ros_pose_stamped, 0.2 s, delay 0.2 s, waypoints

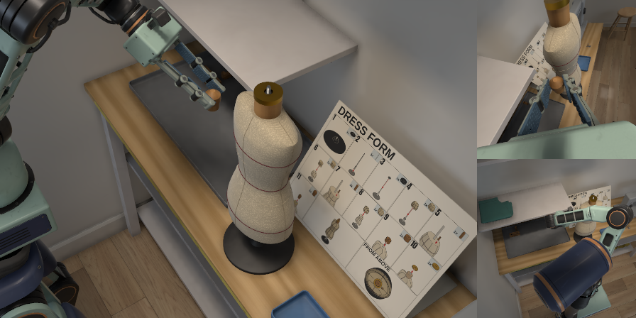R 461 -97 391, 39 -67 -63, -86 -51 0, 31. Base. Camera 22 -837 1168, 38 54 -75, 83 -56 1
pose: {position: {x: 0.4606, y: -0.0972, z: 0.3913}, orientation: {x: 0.784, y: -0.446, z: 0.374, w: 0.215}}
gripper: {position: 0.0314}
base: {forward: 0.0000, left: 0.0000, turn_left: 0.000}

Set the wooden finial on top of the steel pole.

pose: {position: {x: 0.4552, y: -0.1140, z: 0.4413}, orientation: {x: 0.784, y: -0.424, z: 0.399, w: 0.215}}
gripper: {position: 0.0003}
base: {forward: 0.0000, left: -0.0001, turn_left: 0.000}
